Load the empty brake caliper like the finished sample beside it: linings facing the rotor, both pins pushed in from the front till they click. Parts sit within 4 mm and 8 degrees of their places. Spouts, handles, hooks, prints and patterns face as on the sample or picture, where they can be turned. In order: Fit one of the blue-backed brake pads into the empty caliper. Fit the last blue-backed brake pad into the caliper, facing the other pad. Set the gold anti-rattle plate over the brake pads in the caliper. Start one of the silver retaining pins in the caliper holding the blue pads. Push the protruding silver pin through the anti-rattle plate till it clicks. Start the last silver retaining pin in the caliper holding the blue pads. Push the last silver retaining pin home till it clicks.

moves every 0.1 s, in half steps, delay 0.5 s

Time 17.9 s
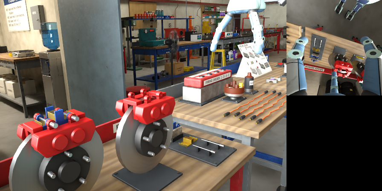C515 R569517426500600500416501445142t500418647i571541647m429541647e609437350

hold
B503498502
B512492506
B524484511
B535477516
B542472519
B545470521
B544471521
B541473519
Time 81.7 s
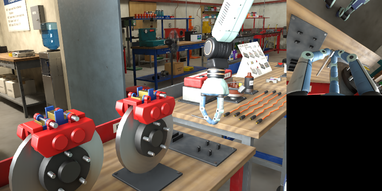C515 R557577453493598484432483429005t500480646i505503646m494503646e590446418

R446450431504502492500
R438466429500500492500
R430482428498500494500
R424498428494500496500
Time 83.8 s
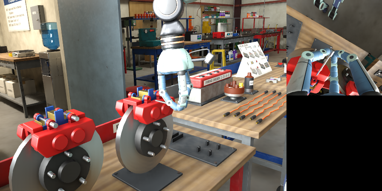C515 R521552409508599493430500429006t500479646i505503646m494503646e588441400

R479498521
R479500521
R481500519
R487500511
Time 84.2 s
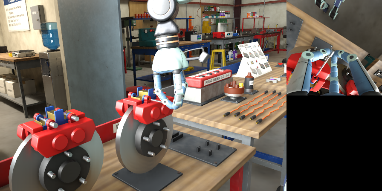C515 R517552413509599492432500427006t500479646i505503646m494503646e584443402

hold
hold
hold
R494500506t500517491i478487483m521488484
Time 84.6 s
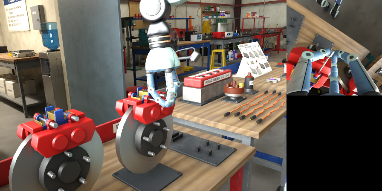C515 R513551417509599492432500427006t500479646i505503646m494503646e580445404

R487500513t500521489i474485478m525486479
R485500515t500521489m526486479
R485500515i474485478
R487500511t500524487i470483474m528484475
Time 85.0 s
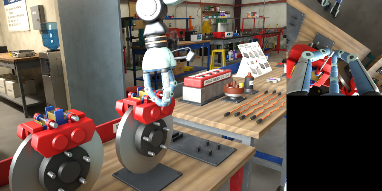C515 R512551418509599492432500427006t500479646i505503646m494503646e579445404

Rt500526485i468482470m531483471
Rt500529482i465480465m533481467
hold
Rt500528483i466481466m532482468
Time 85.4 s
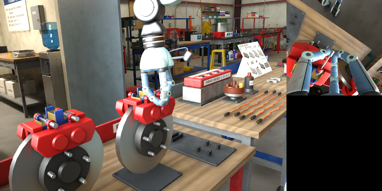C515 R510551420509599492432500427005t500480646i505502646m495503646e577446405

Rt500522488i475486477m523487479
Rt500508497i497499494m502499495
Rt500497501i514508500m486508501
Rt500496501i515509501m485509502
Rt500495501
Rm493504501
Rt500499500
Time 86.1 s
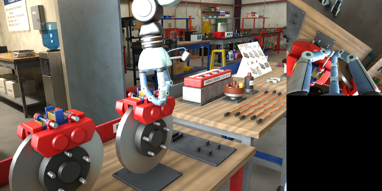C515 R509552421509599492432500427005t500480646i505503646m495503645e576447405

Rt500501500
hold
hold
R506500494502496502500
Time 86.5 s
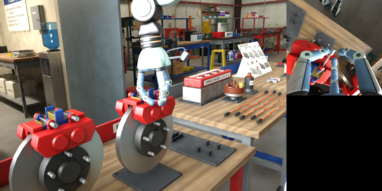C515 R508552422509599492432500427029t500476647i519511646m481511646e576447405

R513500489506492506500
R517500483508488508500
R521500483508488508500
R519500483507488510500
R517500483507486510500
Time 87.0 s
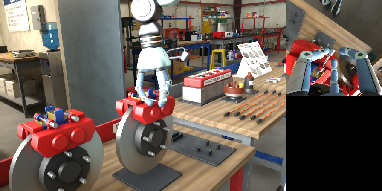C515 R508552421508599493432500427032t500476647i520512646m479512646e577446405

R511500485508486506500
R503500486506486504500
R497500488504488502500
R495502490502486502500
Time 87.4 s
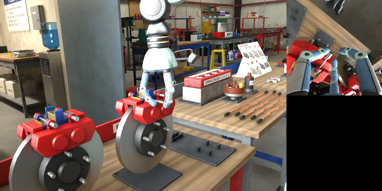C515 R512552418501600499440500420032t500476647i520512646m479512646e584443402

R495502490502486502500
R494500494502490502500
R488500503
R481500515500498500500
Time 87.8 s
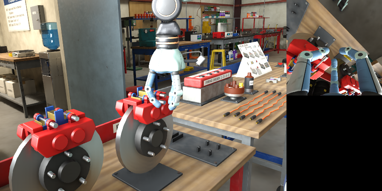C515 R513552415497600504448502414032t500476647i520512646m479512646e588442400

R479500521
R473498527
R464500532t500496501
R462502532
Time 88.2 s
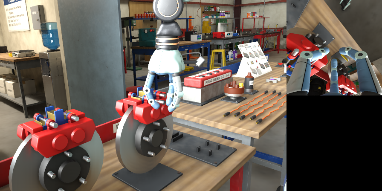C515 R512552414495600505455502411032t500476647i520512646m479512646e587442400

R468500528t500495501
R473500525
R475500521
R477500519t500495502
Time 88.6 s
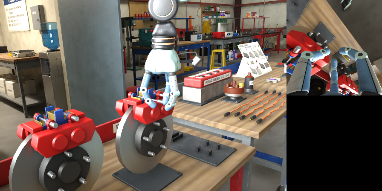C515 R509552417496600504454502411030t500479646i520512646m479512646e583443401

R483500515
Rt500495502
hold
Rt500494502
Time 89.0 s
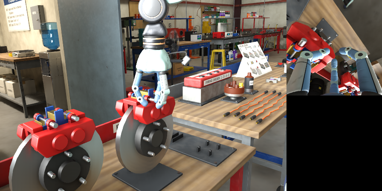C515 R504552422496600504454502411031t500477646i520512646m479512646e579445403

R487500509t500487502i505503500m495503500
R496496502498500500500t500474501i515508500m486508500
R506490496496504498500t500471500
R522478497494510494500t500473499
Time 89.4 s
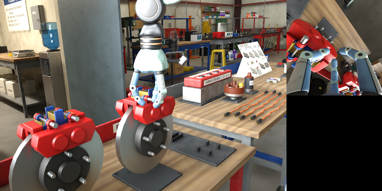C515 R503552422496600504454502411031t500478646i520512646m479512646e578445403

R536464498492516494500t500492499
R539450512496520496500t500507500i501501500
R534444532500520498500t500511501
R530446538500518500500t500509500
R526450535500516500500t500504500
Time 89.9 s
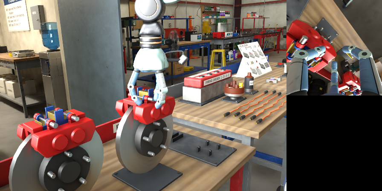C515 R504550422498600502451501413065t500453647i533519647m468519646e580444403

R521462525500512498500
R513476517500508498500
R506490508
hold
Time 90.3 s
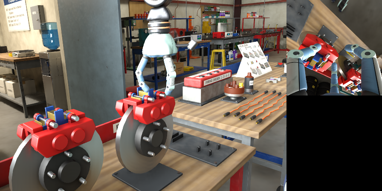C515 R512539426500600500439500421066t500457647i535520647m465520646e590441402

R500498500500500500500
hold
hold
hold
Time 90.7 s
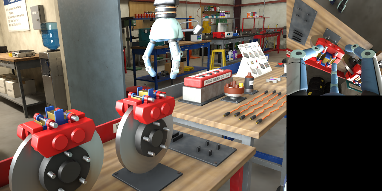C515 R516532431501600500432500426065t500459646i535520647m465520646e593441401

hold
hold
hold
hold
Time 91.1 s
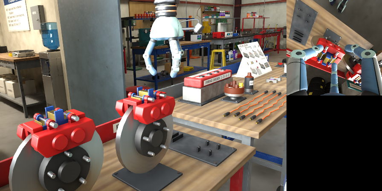C515 R516532431501600500432500426065t500459646i535520647m465520646e593440401

hold
hold
hold
hold
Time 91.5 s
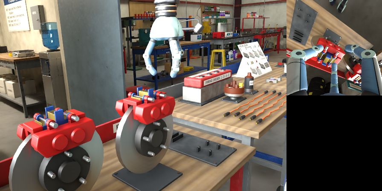C515 R516532431501600500432500426065t500459646i535520647m465520646e593440401

hold
hold
hold
hold
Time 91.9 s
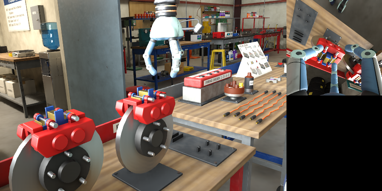C515 R516532431501600500432500426065t500459646i535520647m465520646e593440401

done
